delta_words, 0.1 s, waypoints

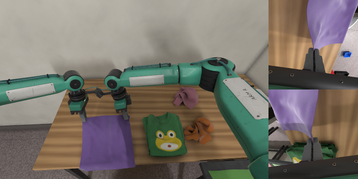R -40 550 345, 19 95 -26, -5 27 96, 2. L -246 552 335, 1 96 -27, 5 -27 -96, 2. Base. Head -3 46. Camera 1433, 0 72 70, 100 0 0

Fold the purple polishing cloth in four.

R left 2 down 3 away 44 tipaway 2 close 1 L left 2 down 3 away 43 tipaway 2 close 2 B500499500 E495499
